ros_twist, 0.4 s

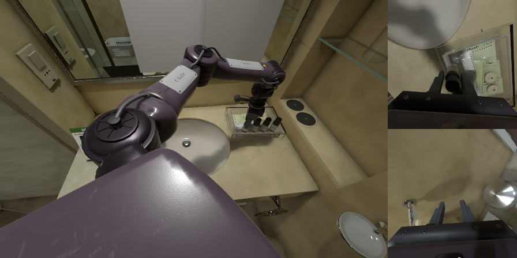R 297 -256 887, 77 -28 -58, -61 -4 -79, 36. L 590 318 919, 0 0 -100, 82 57 0, 38. Base. Head 57 52. Camera 95 63 1495, 33 51 -79, 84 -55 0

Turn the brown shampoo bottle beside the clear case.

right_twist: {linear: {x: 0.000, y: 0.000, z: 0.000}, angular: {x: 0.00, y: 0.00, z: 0.00}}
right_gripper: {position: 0.036}
left_twist: {linear: {x: -0.004, y: 0.005, z: 0.015}, angular: {x: 0.00, y: 0.00, z: 0.00}}
left_gripper: {position: 0.038}
cmd_vel: {linear: {x: 0.000, y: 0.000}, angular: {z: 0.000}}
head: {pan: 0.00, tilt: 0.00}
